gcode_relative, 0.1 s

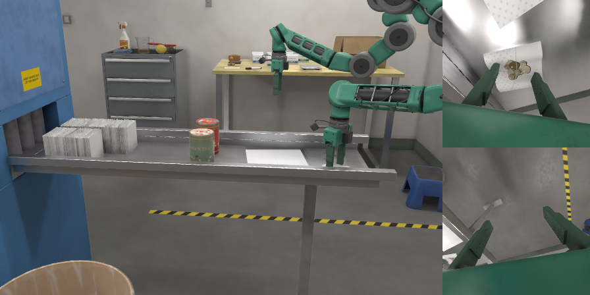R 399 -338 1014, 0 0 -100, 0 -100 0, 104. L 133 155 863, 0 -1 -100, -47 -88 1, 64. Base. Camera 177 1480 1375, 24 -91 -33, -97 -26 0

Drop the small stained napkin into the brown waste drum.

T2 G91 G1 X-0.2 Y-1.0 Z-2.0
